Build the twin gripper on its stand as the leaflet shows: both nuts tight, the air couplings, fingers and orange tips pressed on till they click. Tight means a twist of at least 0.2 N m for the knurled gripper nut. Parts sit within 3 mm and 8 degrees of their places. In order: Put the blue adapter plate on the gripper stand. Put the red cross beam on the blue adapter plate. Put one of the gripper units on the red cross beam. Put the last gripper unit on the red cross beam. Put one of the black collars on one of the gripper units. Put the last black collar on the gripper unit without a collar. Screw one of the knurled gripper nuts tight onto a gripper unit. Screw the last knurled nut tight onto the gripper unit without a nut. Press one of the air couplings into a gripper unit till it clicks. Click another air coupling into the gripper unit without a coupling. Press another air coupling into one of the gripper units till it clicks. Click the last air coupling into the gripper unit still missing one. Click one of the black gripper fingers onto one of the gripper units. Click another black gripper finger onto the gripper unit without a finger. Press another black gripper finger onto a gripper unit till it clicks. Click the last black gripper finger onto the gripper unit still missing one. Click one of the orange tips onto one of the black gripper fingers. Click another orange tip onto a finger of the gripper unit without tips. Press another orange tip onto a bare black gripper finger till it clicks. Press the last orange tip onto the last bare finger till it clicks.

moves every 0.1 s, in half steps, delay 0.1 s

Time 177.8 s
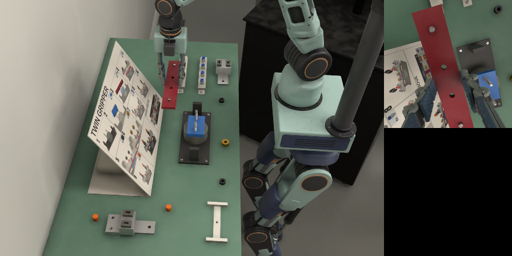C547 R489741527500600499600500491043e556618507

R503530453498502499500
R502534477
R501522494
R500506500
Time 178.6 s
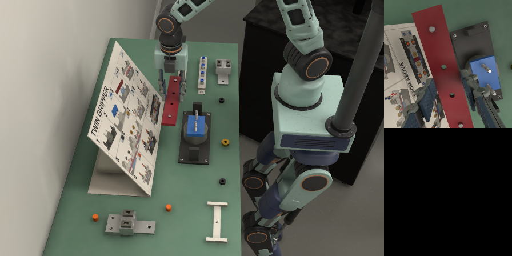C547 R491747520501600498600499490043e554619504

R552502466500498500500
R561504462
R558506463498498499500
R551508468498498499500
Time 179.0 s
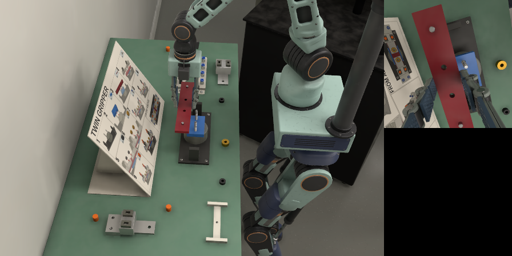C547 R503749512500600498600500491043e564616505

R537508477
R523508484
R510506493
R503502499
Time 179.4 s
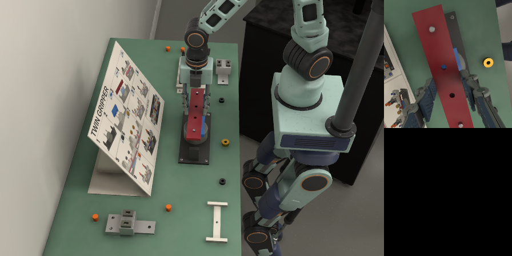C547 R509751508501600497600499492043e566615506

hold
hold
R501500503500498500500
R501504503
hold
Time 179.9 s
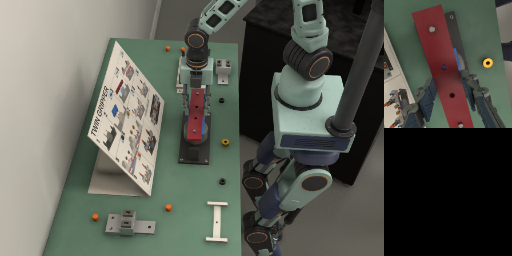C547 R509751509501600497600499493043e566615506

R500504500
R500506500
R500508500
R502508501
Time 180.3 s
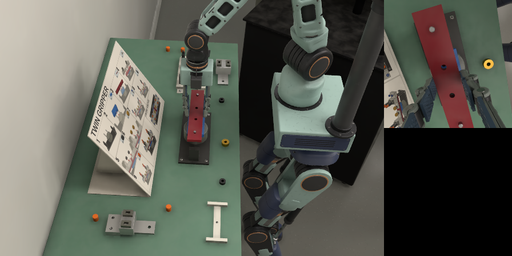C547 R509753509501600497600499493043e564616505

R502506501
hold
hold
hold
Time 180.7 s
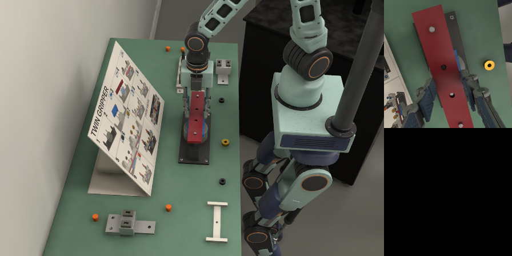C547 R509754509501600497600499493043e564616505

R498510499
R500522500
R500528500
R500528500
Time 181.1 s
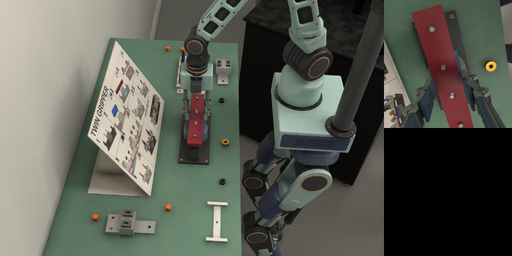C547 R509758509501600497600499493043e560617503

R500524500
R500518500
R502510501
hold
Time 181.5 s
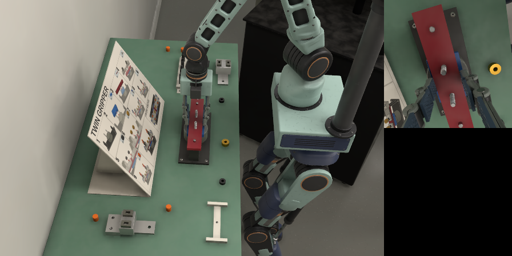C547 R509763509501600497600499493043e556619502

hold
R500498500
R500500500500500500510
R500500500500500500509
R500500500
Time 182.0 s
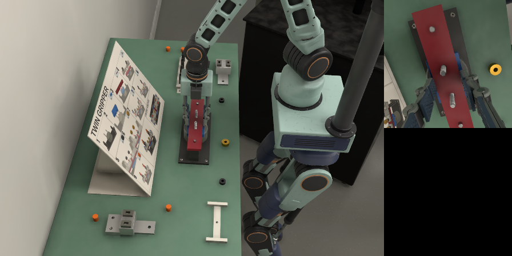C547 R509763509501600498600499493046e555619502

hold
R500496500
R500476500500496500500
R502454505500492500500
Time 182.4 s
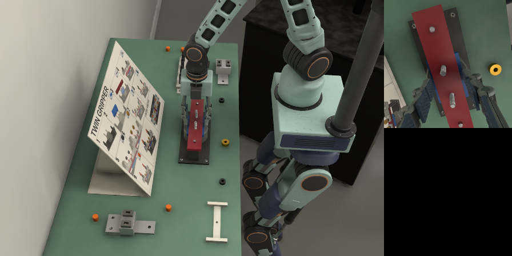C547 R509762509501600498600499493052e558618502

R506444520500482500500
R510444535500470500500
R516458551500466500500
R521472562502464501500
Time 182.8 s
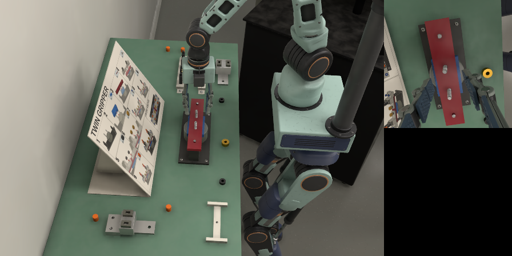C547 R511750514500600498599500511052e569614509

R522484569502464501500
R524492574500464500504
R525496577500466500500
R523498576502466501500
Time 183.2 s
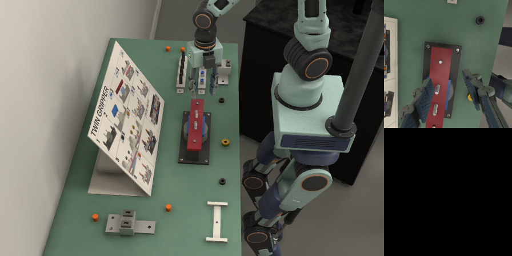C547 R516747530500600497593501537056e574613514

R525500577502464501500
R525502577503464499500
R525504581503464499500
R526504579502464501500
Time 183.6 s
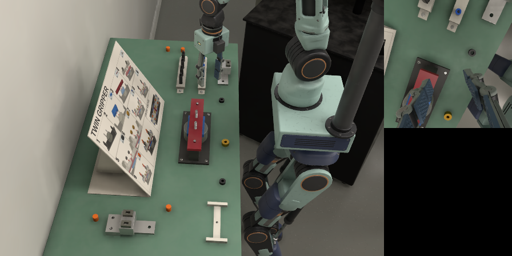C547 R521747547500600498579502561056e572613517

R527506578502464501500
R526508579503464499500
R524508579503464499500
R525510577502464501500
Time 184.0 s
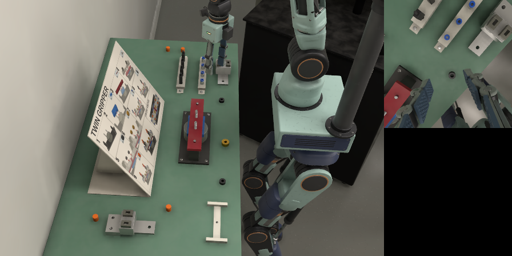C547 R527748565500600498560502580056e567615521

R527512578502464501500
R524514574502464501500e466516531
R523518572502464501500
R522522569504464502500
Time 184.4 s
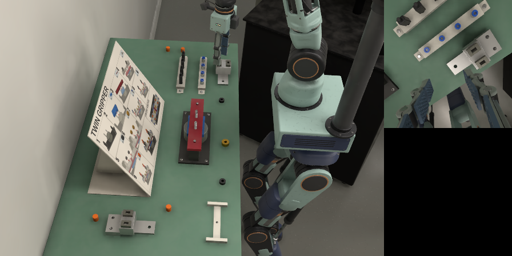C547 R532751582499600498536502593056e559619530

R520526559504466502500
R514532546503468499500
R509534528503474499500
R504530515502482501500
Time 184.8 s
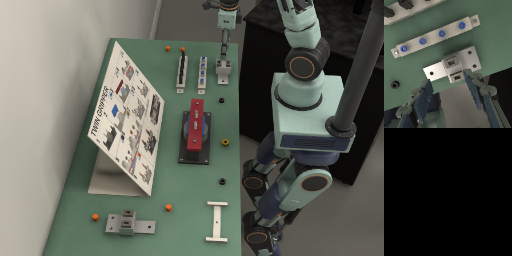C547 R536757594499600499512501599056e554623539

R503516503
hold
hold
R500500500
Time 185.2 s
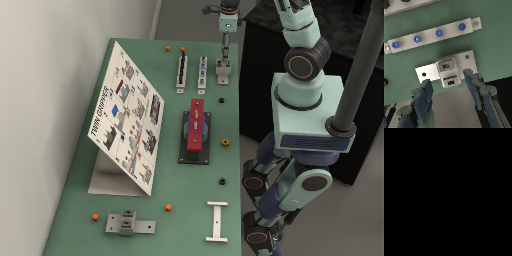C547 R536760594499600499506501600056e554624540

hold
hold
R499518502500498500500
R498538504
R498548504
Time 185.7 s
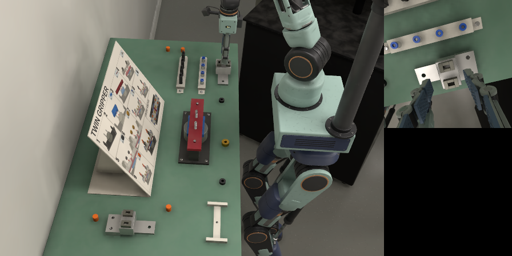C547 R536765595499600499505501600056e552626543

R500546500
R501538498
R500528500
R500514500
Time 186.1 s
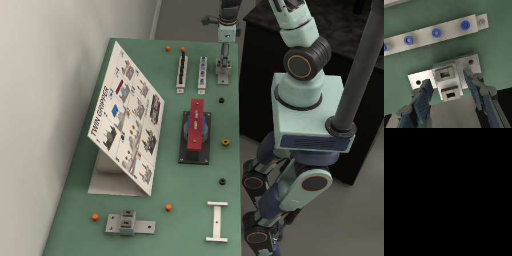C547 R536773595499600499505501600056e548630549

hold
hold
R500500500500500500473
hold
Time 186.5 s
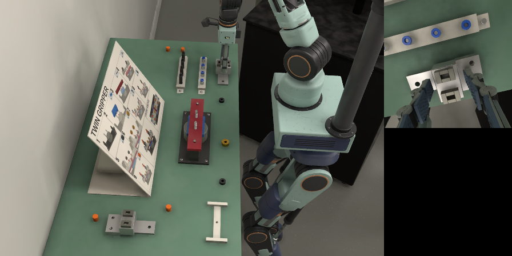C547 R536774595499600499505501600054e548630549

hold
hold
hold
hold
